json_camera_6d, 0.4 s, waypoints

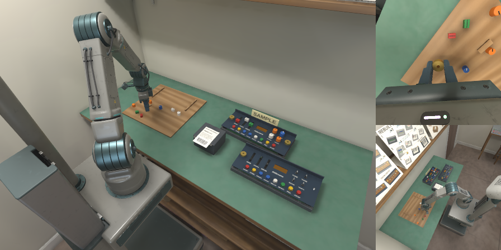R -221 -96 1157, 6 72 69, -16 -68 72, 23. Base. Camera 820, -6 -72 -69
{"arm": {"position": [-0.221, -0.096, 1.157], "rotation": [-0.986, 0.150, -0.075, -0.157, -0.676, 0.720], "gripper": 0.023}, "base": [0.000, 0.000, 0.000]}

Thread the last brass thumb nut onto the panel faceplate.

{"arm": {"position": [-0.120, -0.054, 1.103], "rotation": [-0.939, 0.273, -0.208, -0.338, -0.637, 0.693], "gripper": 0.000}, "base": [0.000, 0.000, 0.000]}
